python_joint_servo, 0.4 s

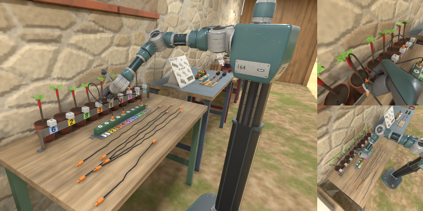R joints 71 83 -114 82 -148 68 4, 381 -707 153, 49 -48 -73, -71 -71 0, 0, tips 16 36 124, 16 57 126, 6 46 63, -10 43 56, -22 42 51. Torso joints 827. Base. Camera 926 284 558, -68 -63 -37, -70 71 6
arm.servo_j([1.245, 1.447, -1.982, 1.438, -2.578, 1.186, 0.074])
arm.gripper.move(0.000)
arm.move_thumb(0.016, 0.036, 0.124)
arm.move_index(0.016, 0.057, 0.126)
arm.move_middle(0.006, 0.046, 0.063)
arm.move_ring(-0.010, 0.043, 0.056)
arm.move_little(-0.022, 0.042, 0.051)
torso.move(0.827)
base.move(0.000, 0.000, 0.000)

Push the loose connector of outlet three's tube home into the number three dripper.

arm.servo_j([1.228, 1.427, -1.988, 1.419, -2.572, 1.171, 0.091])
arm.move_thumb(0.017, 0.063, 0.112)
arm.move_index(0.022, 0.028, 0.111)
arm.move_middle(0.006, 0.046, 0.062)
arm.move_little(-0.021, 0.042, 0.051)
